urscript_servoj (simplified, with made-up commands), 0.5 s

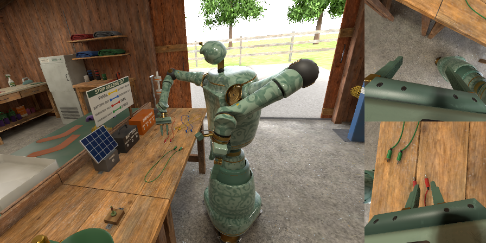R joints -64 132 37 113 115 -26 -30, 439 -187 58, 9 48 -87, 98 -20 -1, 28. L joints 37 125 -48 131 121 -54 11, 316 456 198, 23 -8 -97, -30 -95 1, 110. Torso joints 306. Base. Camera 532 1038 669, -17 -90 -40, -97 22 -9
right: servoj([-1.1113, 2.3019, 0.6437, 1.9791, 2.0111, -0.4600, -0.5161])
right: rq_move(190)
left: servoj([0.6421, 2.1741, -0.8301, 2.2871, 2.1202, -0.9476, 0.1942])
left: rq_move(0)
set_torso([0.306])
set_base([0.000, 0.000, 0.0000])

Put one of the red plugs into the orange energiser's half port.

right: servoj([-1.1678, 2.4566, 0.5215, 1.8879, 2.1608, -0.2444, -0.7405])
left: servoj([0.6428, 2.1741, -0.8301, 2.2870, 2.1211, -0.9483, 0.1939])
set_base([0.000, 0.000, 0.0001])
